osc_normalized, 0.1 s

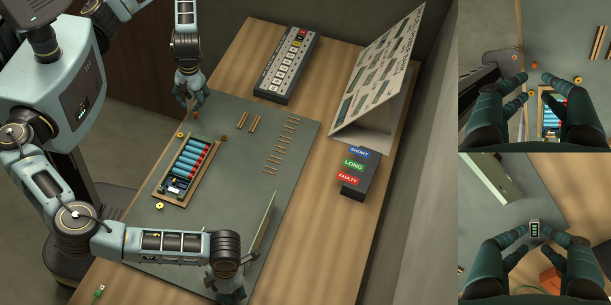R 594 -348 39, 0 0 -100, 71 -70 0, 21, tips 19 -19 131, 19 19 131, -19 18 131, -19 -18 131. L 354 168 109, -1 0 -100, 99 -16 -1, 19, tips 19 18 131, 19 -18 131, -19 -18 131, -19 19 131. Base. Camera 716 -782 1199, -15 58 -80, 97 25 0

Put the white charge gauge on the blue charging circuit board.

[0.000, 0.000, 0.000, 0.000, 0.000, 0.000, 0.74, 0.000, 0.029, 0.000, 0.000, -0.032, 0.000, 0.000, -0.039, -0.001, 0.000, 0.038, 0.000, 0.000, 0.000, 0.000, 0.000, 0.000, 0.000, 0.65, 0.000, 0.000, 0.000, 0.000, 0.000, 0.000, 0.000, 0.000, 0.000, 0.000, 0.000, 0.000, 0.000, 0.000, 0.000]
